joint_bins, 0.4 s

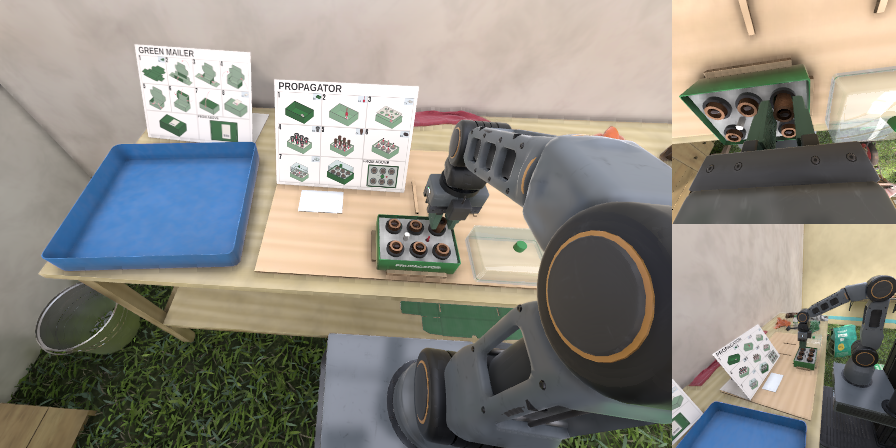R joints 5 -4 125 0 59 -7, 380 -28 83, 0 0 -100, 3 -100 0, 24. Torso joints 218. Base. Camera 13 171 553, 59 3 -81, 6 -100 0

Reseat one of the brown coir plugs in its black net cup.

128 133 133 128 119 128 87 128 128 128 128
